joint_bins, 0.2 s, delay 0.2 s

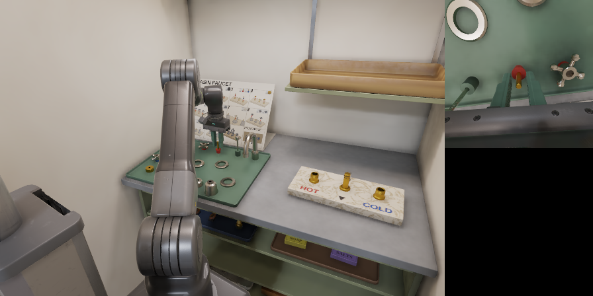R joints -34 60 47 0 73 30, 657 331 49, 0 0 -100, -8 100 0, 22. Torso joints 438. Camera -201 -345 609, 70 53 -47, 58 -81 -6

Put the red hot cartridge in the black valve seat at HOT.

128 128 128 128 128 128 0 128
